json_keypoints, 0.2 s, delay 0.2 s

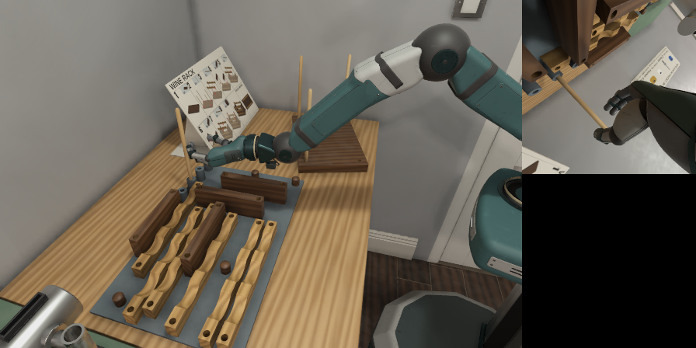R 797 265 948, 97 -25 0, 25 96 -14, 40, tips 15 20 124, 21 74 125, 4 75 125. Base. Camera 236 790 1403, 47 -65 -60, -83 -56 -3
{"arm": {"points": [681.2, 294.4, 947.9, 790.0, 236.0, 952.1, 804.7, 293.1, 943.5], "thumb": [14.9, 19.7, 124.3], "index": [21.1, 73.9, 125.3], "middle": [4.3, 74.6, 124.8]}, "base": [0.0, 0.0, 0.000]}

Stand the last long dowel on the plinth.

{"arm": {"points": [680.3, 302.8, 939.9, 790.0, 245.7, 944.2, 803.9, 303.3, 935.7], "thumb": [15.0, 19.4, 124.3], "index": [21.1, 73.9, 125.2], "middle": [4.3, 74.7, 124.8]}, "base": [0.1, 0.0, 0.000]}
